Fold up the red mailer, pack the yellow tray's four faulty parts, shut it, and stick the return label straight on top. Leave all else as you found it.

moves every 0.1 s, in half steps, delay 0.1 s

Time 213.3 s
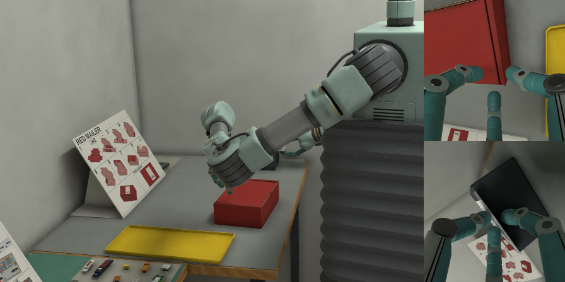C516 R562663788419540543477546414012t500489647i514509646m489506647e656604722 L507648648510595529504529404032t500524646i520488647m479488647e509602561

Rt500506499i496497500m506497499
R501500496t500506499i496498500m506497499
Rt500500499i496498500m506498499
R501502496i495497500
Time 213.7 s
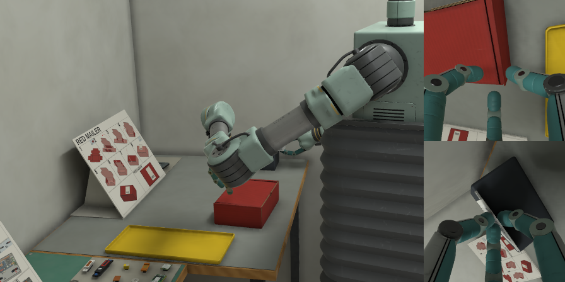C516 R562662788419540543477546414004t500492647i511506647m492503648e656604722 L507648648510595529504529404032t500524646i520488647m479488646e510602561

R501502496t500500499
Rt500509496i491495494m512495493
Rt500522488i476487481m528487479
Rt500532477i464480464m539481462
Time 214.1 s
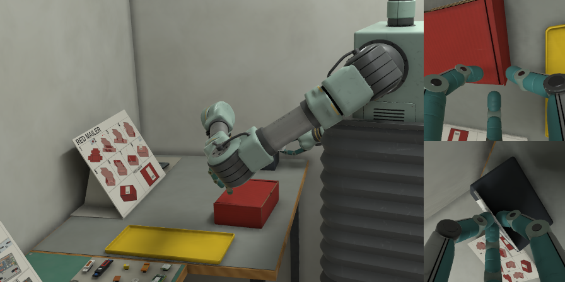C516 R562662788419540543477546414001t500492647i509505647m493501647e656604722 L507648648510595529504529404032t500524646i520488647m479488647e510602561

Rt500534474i462478460m540480457
hold
R505506493
R511502489
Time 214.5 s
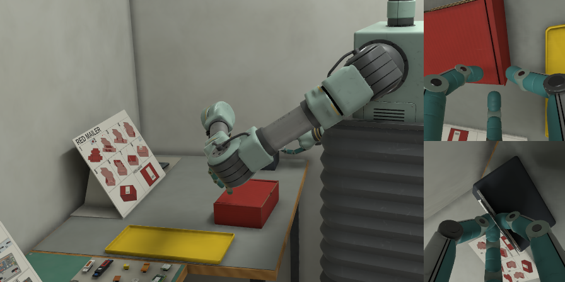C516 R562662788419539544476547415000t500493646i507505646m494501646e656605722 L507648648510595529504529404032t500524646i520488647m479488647e510602561

R519496484
R529486479
R541474473i464479461
R552454466t500531475
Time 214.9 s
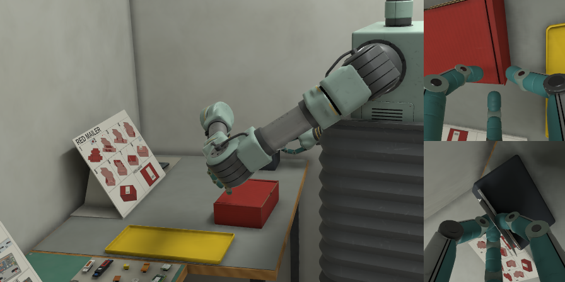C516 R565660786419540544477546414000t500494646i505505645m495501646e662603721 L507648648510595529504529404032t500524646i520488647m479488647e509602561

R546438460i467479463
R520442443499500497500t500526480i471481471m534482466
R493456424500500494500t500524483i474482475m532483471
R471472409503500493500t500523484i475483476m531484472
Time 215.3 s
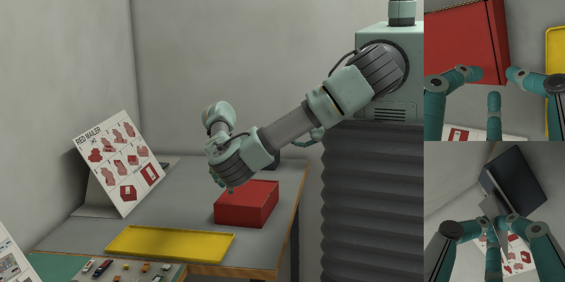C516 R570651776420542544477546414000t500495645i505505645m494502646e673597720 L507648648510595529503529404032t500524646i520488647m479488647e510602561

R462480404503500493500i475483477m530484473
R459486401503500493500e497532480
R459486401503498493500
R459488401503498493500
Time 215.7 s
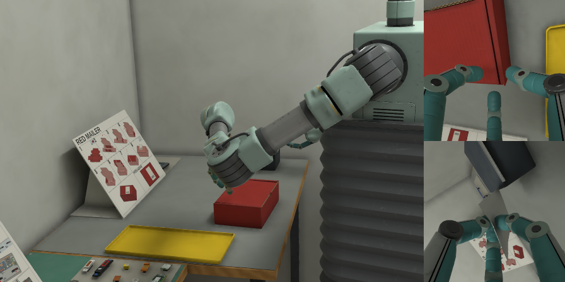C516 R563649759423545544480549415000t500494645i505505645m494502646e674602716 L507648648510595529504529404032t500524646i520488647m479488647e509602561

R459488401503498493500
R459490402503500493500
R459488402503500493500
R459488402503500493500
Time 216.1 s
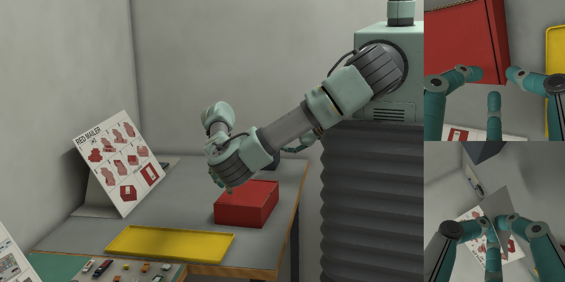C516 R555647741425548545483551416000t500494645i505505645m494502646e669610712 L507648648510595529504529404032t500524646i520488647m479488647e509602561

R459488402504498491500
R459488401504498491500
R459488402503500493500e437570448
R459488402503500493500
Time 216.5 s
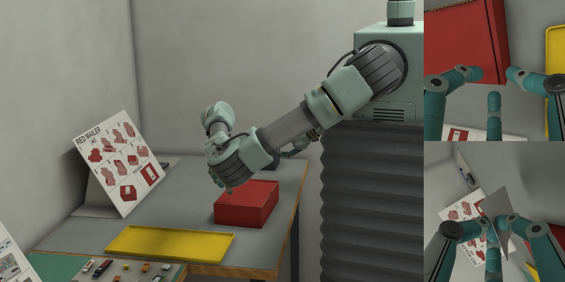C516 R547646723427551546486554417000t500494645i505505645m494502646e660621705 L507648648510595529504529404032t500524646i520488647m479488647e509602561

R457488402503500493500
R457488402505500493500
R459490401503500493500
R459488401504500491500
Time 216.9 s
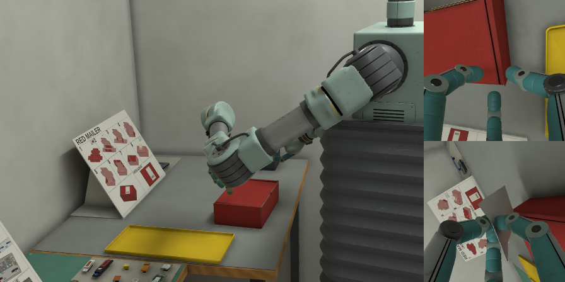C516 R539644705430554547488556418000t500494645i505505645m494502646e646633692 L507648648510595529504529404032t500524646i520488647m479488647e509602561

R459488402504500491500
R459488402503500493500
R459490402503500493500
R460490403503500493500
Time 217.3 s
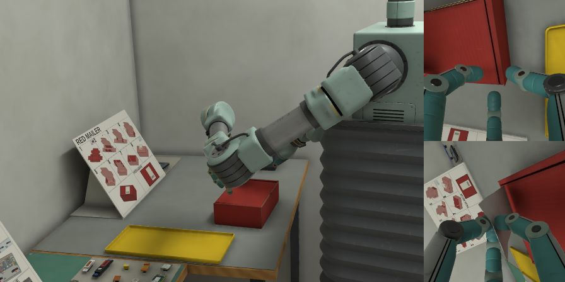C516 R531643687433557548492558419000t500494645i505505645m494502646e632640676 L507648648510595529504529404032t500524646i520488647m479488647e509602561

R462490410503498493500
R474492439
R489494472501500498500
hold
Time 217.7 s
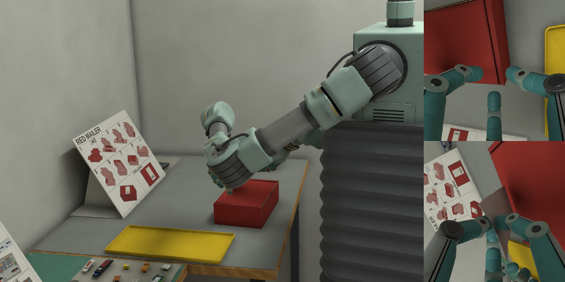C516 R526642675435558548494560420000t500494645i505505645m494502646e623642664 L507648647510595529504529404032t500524646i520488647m479488647e509602561

hold
hold
hold
hold
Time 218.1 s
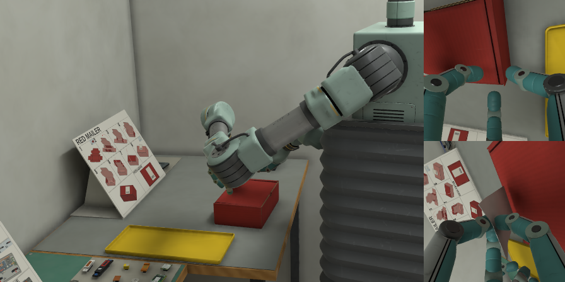C516 R526642675435558548494560420000t500494645i505505645m494502646e623642664 L507648648510595529504529404032t500524646i520488647m479488647e509602561

hold
R504500501
hold
hold
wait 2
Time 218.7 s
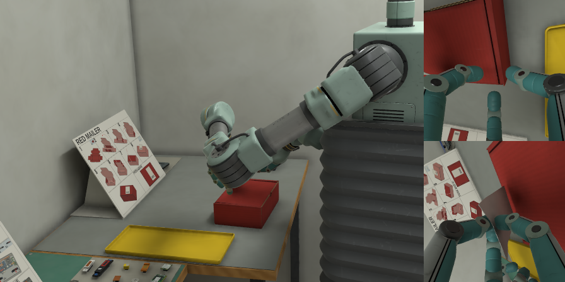C516 R526642675435558548494560420000t500494645i505505645m494502646e623642664 L507648648510595529504529404032t500524646i520488647m479488647e509602561

R494506504503494499500
R491514507504490500500
R495518507503490499500
R504516501
R510512497
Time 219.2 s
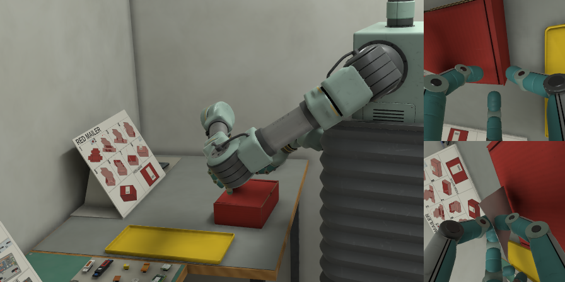C516 R525645676433558546498561421000t500494645i505505645m494502646e625641669 L507648648510595529504529404032t500524646i520488647m479488647e509602561

R512512496
R513512494
R512512496
R512512496
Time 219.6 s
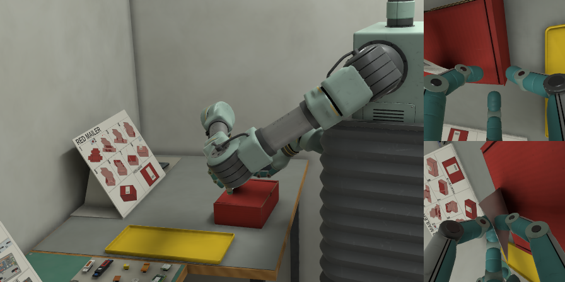C516 R527647676433558546499561421000t500494645i505505645m494502646e628641670 L507648648510595529504529404032t500524646i520488647m479488647e509602561

R512512496
R512514496
R510514495 L503498503
R510514497 L508500524498500495500
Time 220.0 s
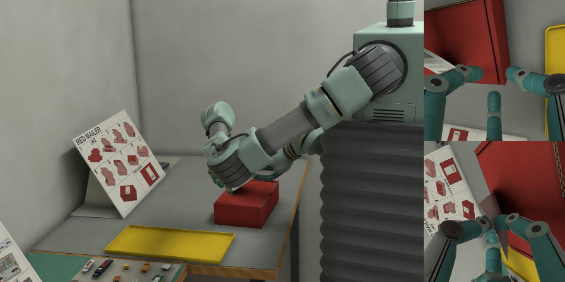C516 R529650675433558546499561421000t500494645i505505645m494502646e630641670 L507648648510595529504529404032t500524646i520488647m479488647e509602562

R510514497 L515504551495500492500
R509514499 L519508583492498486500
R509514499 L526512604491498484500
R509514499 L528514616490498481500
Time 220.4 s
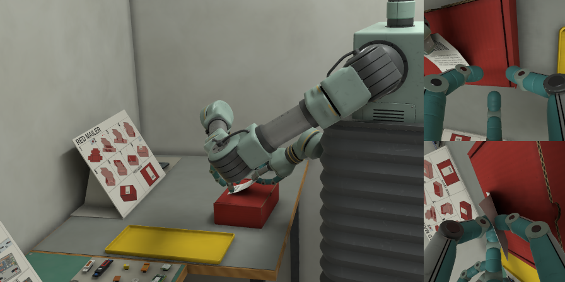C516 R530653675433558546499561421000t500494645i505505645m494502646e632641671 L509650658516595526506525403032t500524646i520488647m479488647e512600577

R508514497 L529516614490498481500
R506516496 L524524593491498484500
R506514496 L518534565494498489500
L509538531
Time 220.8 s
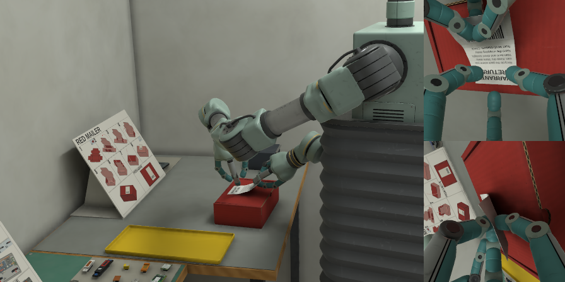C516 R531657675433558546498561421000t500494645i505505645m494502646e634641671 L514654678527594520509518402032t500524646i520488647m479488647e521595601

L503532510
R501498496 L501522496
L500516496
L501512496
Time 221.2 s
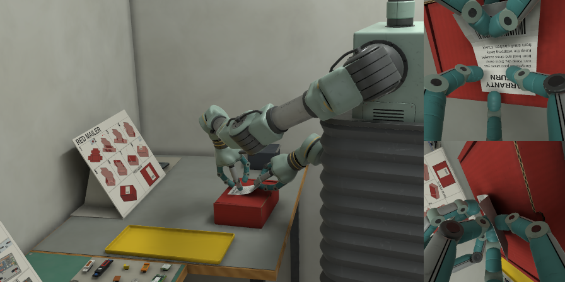C516 R531657674433558546498561421000t500494645i505505645m494502646e635641671 L515660681528594519510517402032t500524646i520488647m479488647e524596604

Rt500524483i474482475m532483471 L501514496
Rt500527480i471481470m535482466
Rt500530477i468479466m537480461 L501512496t500500501
Rt500531475i467478463m539479458
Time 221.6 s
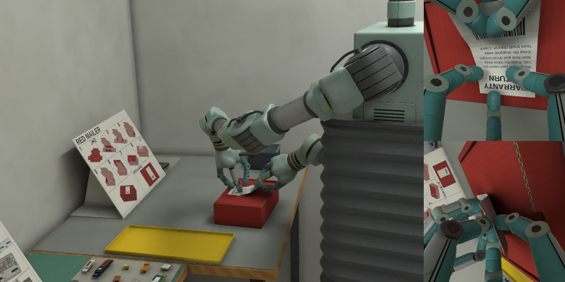C516 R531657674433558546498561421000t500495645i505505645m494502646e634641671 L515660681528594519510517402031t500524646i520488647m481488646e524596605

Lm498501501
Lm497501501
Rt500524483i473482475m532483471
R501496498t500509495i490493493m512493492
R499494497t500499500i501500500m499500500 Lm496501502
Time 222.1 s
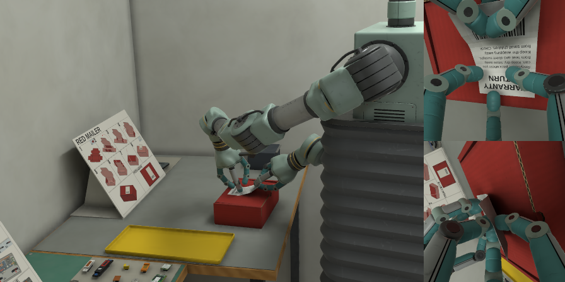C516 R531657674433558546498561421000t500494646i505505645m494502647e634641671 L515660681528594519510517402031t500524646i520488647m481488646e524596605

R497492497t500498500i502501500m499501500 Lt500500502
R496492499t500497500i502501500m498502500
R496492499t500497499i503502499m498502499 Lm495501502
R496492500t500489500i511507500m490507499 Lt500501501
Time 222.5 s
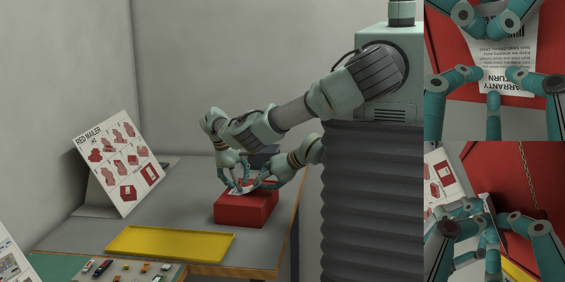C516 R531656674433558546499561421004t500490646i509506646m491503647e633641671 L515660681528594519510517402030t500523647i520488647m481487647e524595605

R496492500t500488500i515508500m489508499
R496492500t500490501i515507500m491506500 Lm494502501
R496492500i511504500
R497492501i508502500 Lt500501501
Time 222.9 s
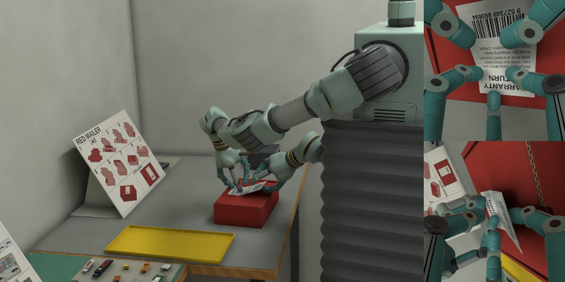C516 R529655674433558546499561421031t500478646i523515646m481510646e632641671 L515660681528594519510517402031t500524647i520488647m480488647e524595605

Ri505500500 Lm494501501
R502496501i502498500m500501500 Lt500502500
R510498497i501497501
R517500494i499496501 Lm494501502
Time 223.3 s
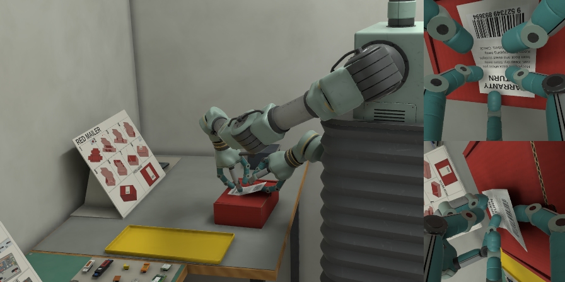C516 R529655674433558546498561421034t500478647i526516646m481511646e632641670 L515660681528594519510517402031t500524646i520488647m480489646e524595605

R524502492i499495500 L501512496m494500502
R527502491i499495499 Lt500501501
R532502489i498496499 Lm493499502
R528500494i496499500
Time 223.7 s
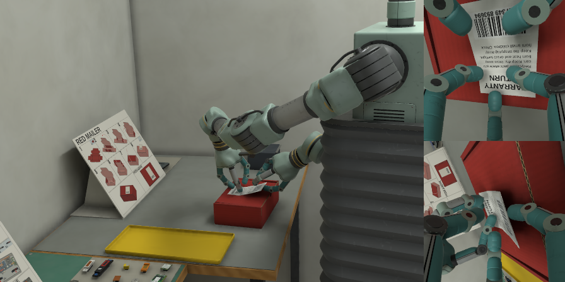C516 R534655673433558546498561421031t500478647i524512646m481511646e636642670 L515660681528594519510517402031t500524646i520488647m480489646e524596605

R527496513i496500500 Lm493499503
R527490536i497500500
R532484562 Lm493499503
R536478578 Lm493498503
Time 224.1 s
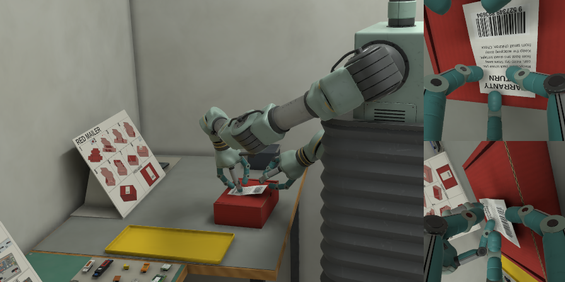C516 R539654678433558546499561421029t500478647i520511647m481511646e642640674 L515660681528594519510517402031t500524646i520488647m480489646e524596605

R535472591
R530468600 Lt500500502m492498503
R522466605e530452595
R516464609 Lm492497503
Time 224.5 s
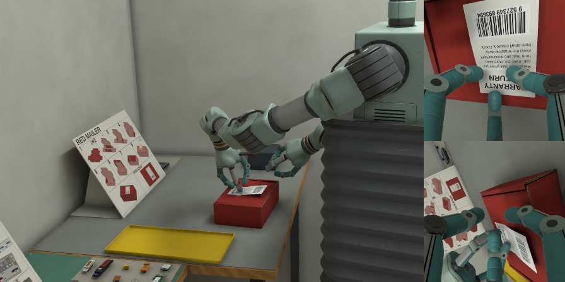C516 R545649696433558546499561421029t500478647i520511647m481511646e649633690 L515660681528594519510517402031t500524647i520488647m480489647e524595605

R511462609 Lt500501501
R511464605
R509468592
R507474571 Lt500501500
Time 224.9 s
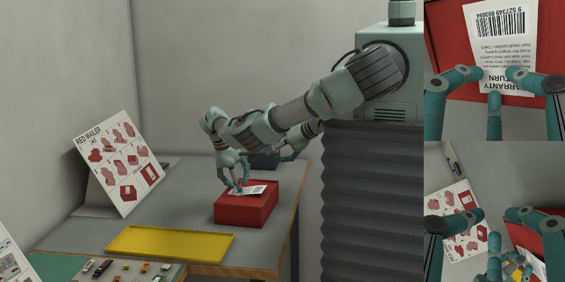C516 R547643716433558546499561421029t500478647i520511647m481511646e653622706 L515660681528594519510517402031t500524647i520488647m480489647e524595605

R504484540
R502490516 Lt500501500m492497502
hold
Lm491496503
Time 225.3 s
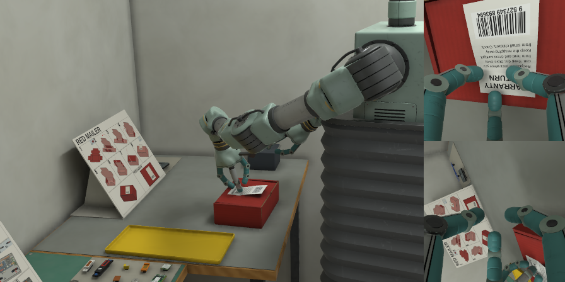C516 R548641721433558546499561421029t500478647i520511647m481511646e654618710 L515660681528594519510517402031t500524647i520488647m480489646e524595605

hold
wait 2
R496500499
hold
R497500497 Lm491496504
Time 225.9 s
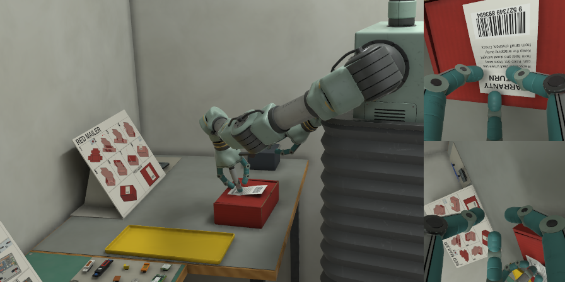C516 R547641721433558546498561421029t500478647i520511647m481511646e654619710 L515660681528594519510517402031t500524646i520488647m480489646e524595605

hold
Lm491495504
hold
hold
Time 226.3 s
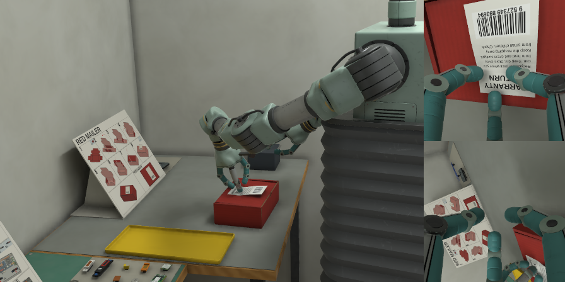C516 R547641721433558546498561421029t500478647i520511647m481511646e654619710 L515660681528594519510517402031t500524647i520488647m480489646e524596605

L504498495498498499500t500510501i508496500m482490503
L507484494496498505500t500514500i510495500m478487502
L512484492490494513500t500515500m477487501
L518490488482490523500t500505500m483491500
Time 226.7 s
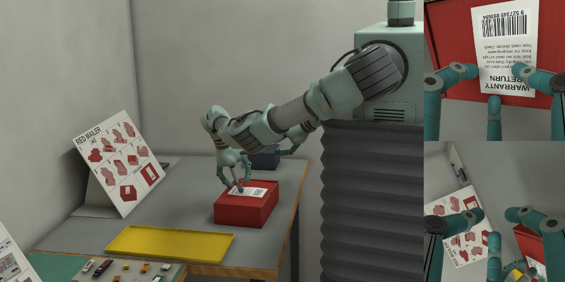C516 R547641721433558546499561421029t500478647i520511647m481511646e654619710 L515659681524596517511515402059t500537647i528484647m463479648e523596604

L523496485478486528500t500499500m501500499
L523498485478486530500t500496500m510505499
L520504486479488526500m512506499
L517510489483492521500
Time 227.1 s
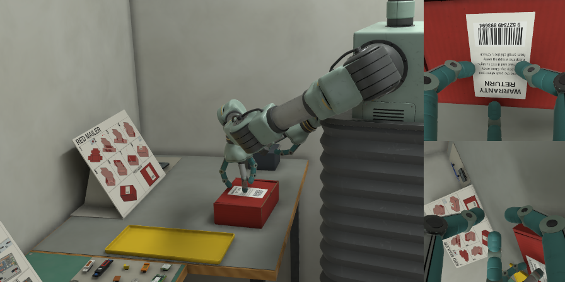C516 R547641721433558546498561421029t500478647i520511647m481511646e654619710 L519659678506600505518504402057t500535647i530483647m466480647e524595606

L511516494489496513500
L504518495
L501512496m501501500
L505508493
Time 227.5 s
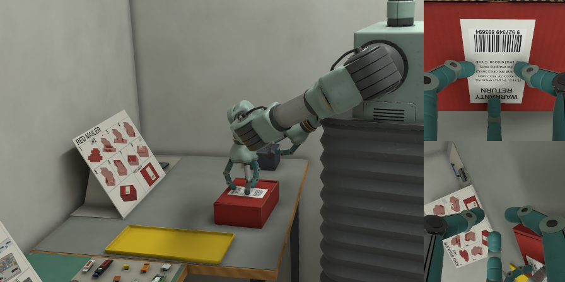C516 R547641721433558546499561421029t500478647i520511647m481511646e654619710 L519661678499600500520500402053t500535647i530483647m470483646e527595608

L510496491
L517484489
L524486488
L528494487
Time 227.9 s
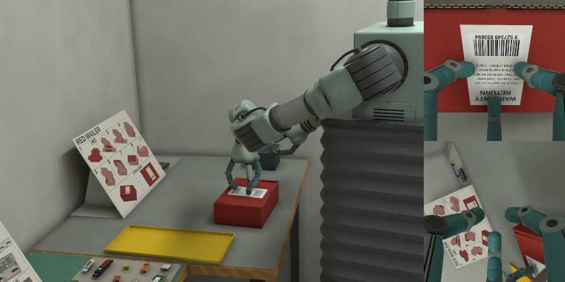C516 R547641721433558546499561421029t500478647i520511647m481511646e654619710 L522660677500600500520500402053t500535647i530483647m470483647e526595607

L523510490
L514516492
L503512497
hold
